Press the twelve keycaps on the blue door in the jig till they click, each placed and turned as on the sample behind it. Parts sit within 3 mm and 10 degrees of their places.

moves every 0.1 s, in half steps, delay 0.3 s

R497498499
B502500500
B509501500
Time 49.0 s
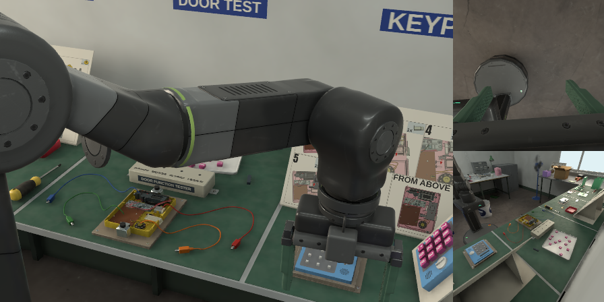C529 R538622376500600500596500473110e459535336

R499500503 B518501500
B528502500
B536502500
B544503500
B550503500
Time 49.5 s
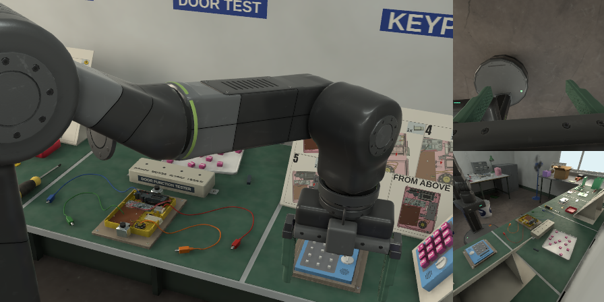C529 R539622383500600500596500473110e460535344

B556504500
B561504500
B564504500
B567505501
B568505501
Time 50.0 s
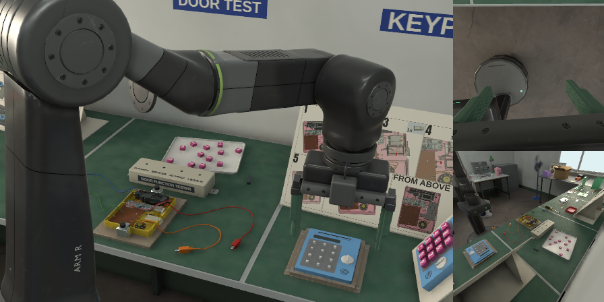C529 R545622411500600500596500473110e467535371

B569505500
B567504500
B565504500
B561504500
B556504500
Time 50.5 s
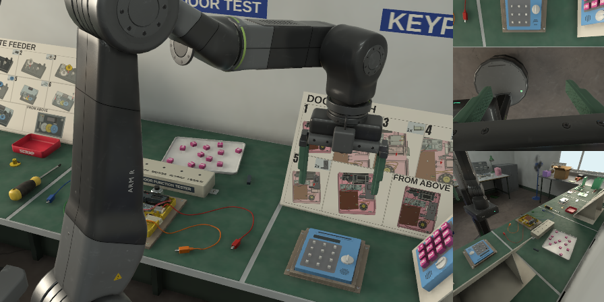C529 R553622448500600500596500473110e474535408

B550503500
B544503500
B536502500
B528502500
B519501500
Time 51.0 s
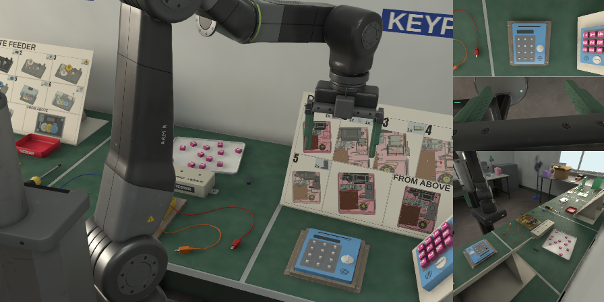C529 R559622475500600500596500473110e480535432

B510501500
hold
hold
hold
hold
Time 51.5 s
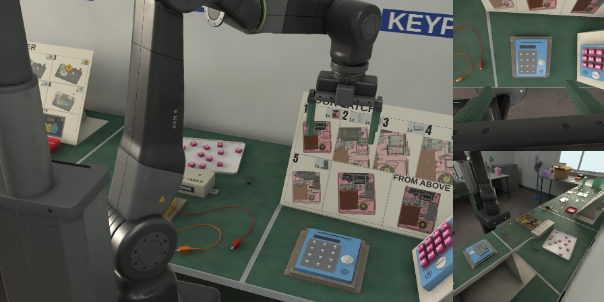C529 R561622486500600500596500473110e482535446

R490500512502494495460
R480500526507484489460
R463502550509470484460
R447506572512456479500
R433506592515446476500
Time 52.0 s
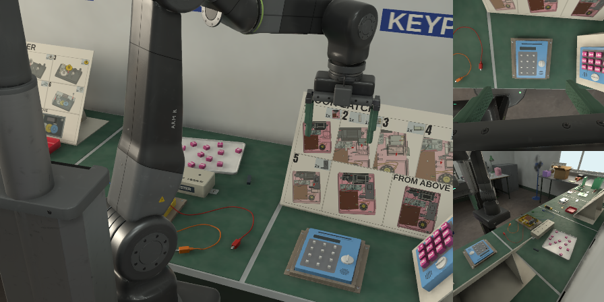C529 R559622489504600502598497478110e480534445

R426506601515440476460
R421508605512438479460
R419508606507438485477
R417508606502438489500
R416510604499438492500
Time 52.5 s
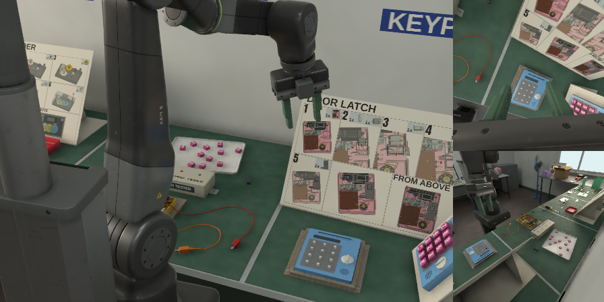C529 R544624511518597517595478521040e471533441

R416510604497438492500
R416508604497438491500
R416508603498438490500
R418510602499438490500
R418510602499438490500
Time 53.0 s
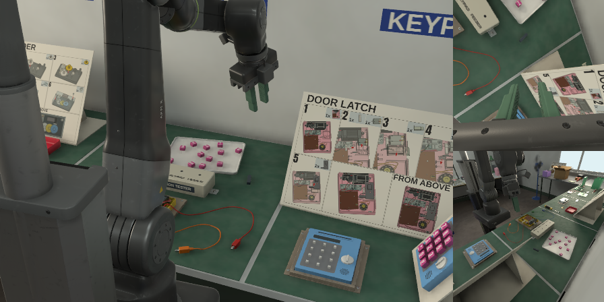C529 R519627542515595527561469573028e470534452

R416510604498440488500
R418508602500440487500
R418508602502438487500
R418508602502438487500
R418508604501440485500
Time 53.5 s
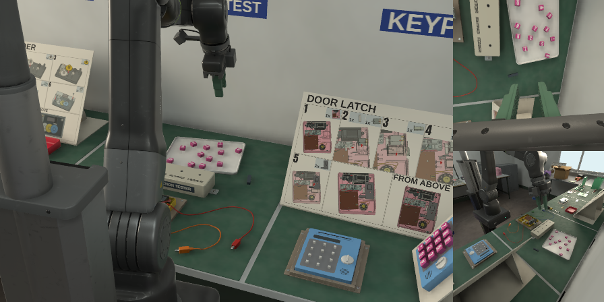C529 R496629571508594532507468594028e467539470

R418508604503440484500
R418508602503440486500
R419508599505440485500
R423508598505442483500
R433508586503448484500
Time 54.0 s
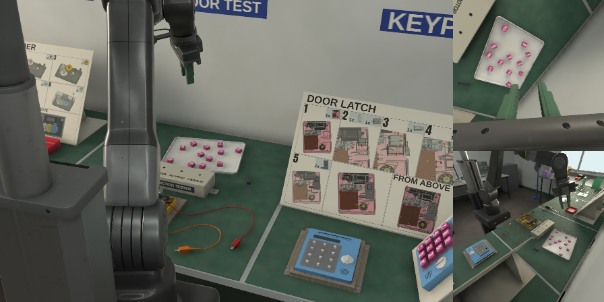C529 R476632596503594535455470584028e462547486

R446506568503458486500
R464502547503472490500
R480500526502484495500
R493500511502492499500
hold
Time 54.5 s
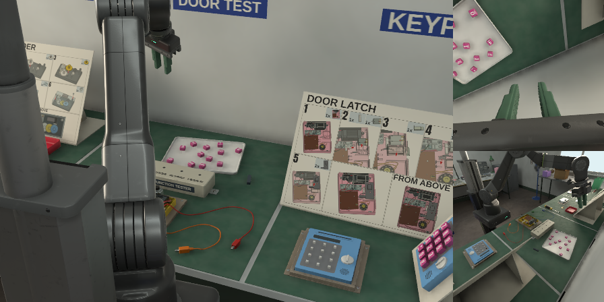C529 R456634620499593538417478552028e453563507

hold
hold
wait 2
R501496497
R502494495
hold
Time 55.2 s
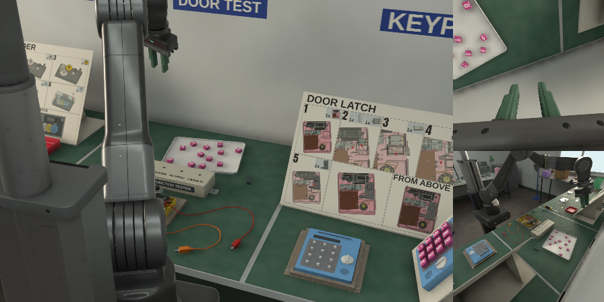C529 R455634622498592538416478549028e453565508

R501498497
hold
hold
R507504491501510504500
R516512486501522508500
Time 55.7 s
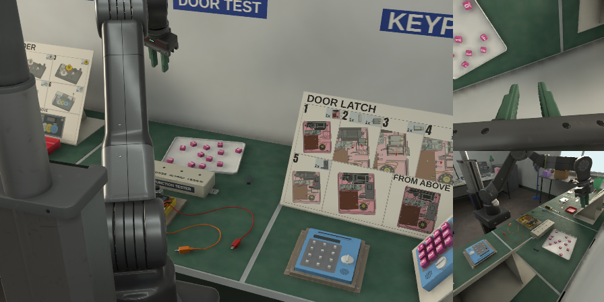C529 R455634622498592538416478549028e453564508

R530526477499540515500
R539538467497558522500
R549548459499572526500
R556554454499580528500
R559556451498584530500
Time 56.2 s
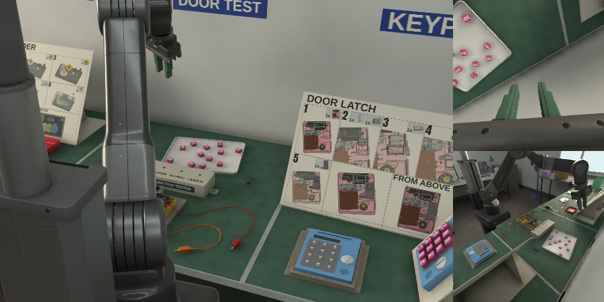C529 R461640617499593538436470571028e455562505

R560556453498586530500
R558556454500586530500
R557558452500586530500
R557556452502586529500
R558556454501586527500
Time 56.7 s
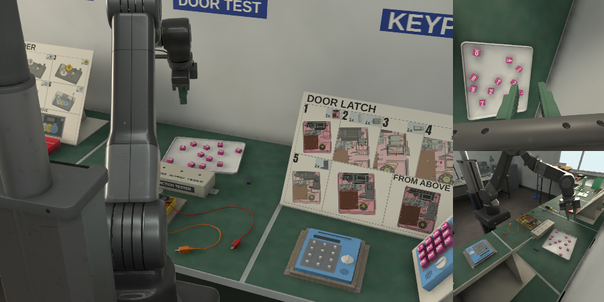C529 R475654606502593537507463593028e460559502

R556558454502584529500
R554560455504584528500
R552562456504586528500
R545564460504582530500
R534562471504572528500
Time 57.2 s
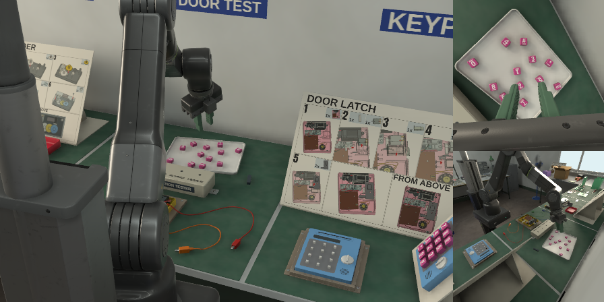C529 R492672593506593535585477548028e468559503

R521554482504558522500
R509538490504540516500
R502522495501524510500
R499508498
R499502498500502500500
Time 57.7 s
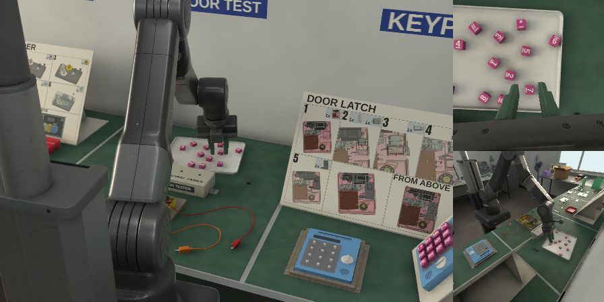C529 R500687586506594535599498489028e473564507

hold
R499498498500500500500
hold
hold
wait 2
R497498499
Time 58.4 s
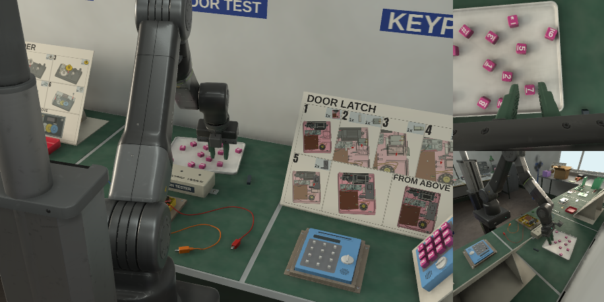C529 R500689586506594534599500484028e473565508

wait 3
R503510501
R503520501
R503520501
R502510499
R499504498
